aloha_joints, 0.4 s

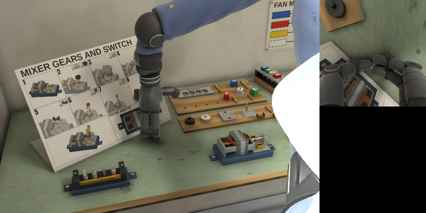R joints -4 126 -1 123 -65 26 30, 525 -569 13, 0 0 -100, -18 98 0, 1, tips 0 -13 158, 15 9 159, -15 11 160. Torso joints 360. Base. Camera 184 333 662, 29 -82 -50, -95 -31 -5
[-0.066, 2.202, -0.017, 2.149, -1.127, 0.458, 0.516, 0.01, 0.000, -0.013, 0.158, 0.015, 0.009, 0.159, -0.015, 0.011, 0.160, 0.360, 0.000, 0.000, 0.000]

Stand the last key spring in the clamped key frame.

[-0.024, 2.209, -0.017, 2.140, -1.146, 0.507, 0.527, 0.00, 0.000, -0.011, 0.157, 0.015, 0.010, 0.159, -0.015, 0.008, 0.159, 0.360, 0.000, 0.000, 0.000]
